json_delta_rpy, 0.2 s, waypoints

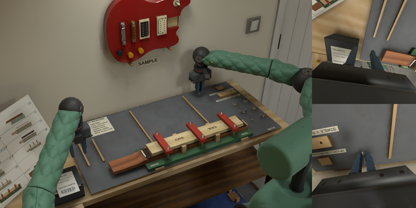R 952 -216 48, 0 0 -100, -7 100 0, 13. L 678 507 133, 0 0 -100, -1 -100 0, 38. Base. Camera -478 721 1150, 74 -35 -57, -44 -90 -1

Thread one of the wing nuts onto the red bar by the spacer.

{"right": {"position": {"x": -24.5, "y": 34.5, "z": 1.6}, "rotation": {"roll": -0.1, "pitch": 0.1, "yaw": -1.5}, "grip": 0.00}, "left": {"position": {"x": -0.2, "y": 0.2, "z": 0.0}}}
